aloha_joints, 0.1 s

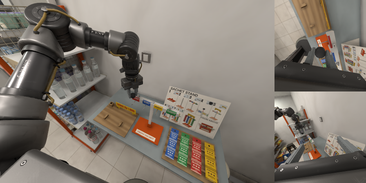R joints -8 56 48 121 -60 31 -105, 428 -404 447, 61 79 -7, 79 -61 -3, 110. L joints 123 21 -116 104 -70 26 37, 517 175 359, 0 0 -100, 73 -68 0, 33. Torso joints 828. Base. Head 17 40. Camera 131 25 733, 73 23 -64, 30 -95 0
[2.138, 0.374, -2.031, 1.811, -1.217, 0.453, 0.643, 0.30, -0.144, 0.969, 0.836, 2.119, -1.056, 0.546, -1.841, 1.00, 0.828, 0.000, 0.000, 0.000, 0.304, 0.700]

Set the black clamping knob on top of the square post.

[2.118, 0.231, -1.992, 1.683, -1.229, 0.494, 0.832, 0.00, -0.144, 0.969, 0.833, 2.119, -1.055, 0.545, -1.842, 1.00, 0.828, 0.000, 0.000, 0.000, 0.304, 0.700]
